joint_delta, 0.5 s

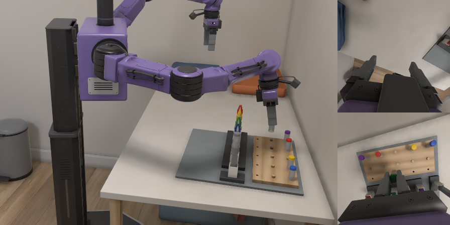R joints 87 44 97 78 45 104 20, 634 -280 958, 21 -6 -98, -31 -95 0, 20. L joints 143 43 48 97 -23 -103 70, 501 241 1102, 0 0 -100, 0 -100 0, 94. Torso joints 737. Base. Camera 115 -1522 1506, 11 92 -38, 99 -11 4

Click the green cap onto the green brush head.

R560570513740490630597480 L500499500498501499500500 T499 B500500500
